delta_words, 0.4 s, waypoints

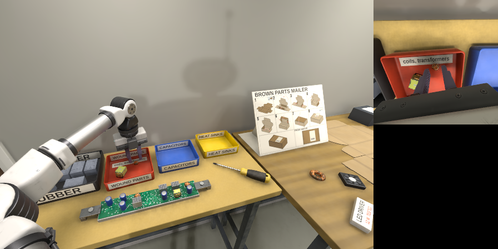R -209 451 497, 1 100 0, 88 -1 47, 29. Base. Camera 1339, 0 51 86, 100 0 0

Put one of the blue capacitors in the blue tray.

R left 6 up 35 near 36 cw 2
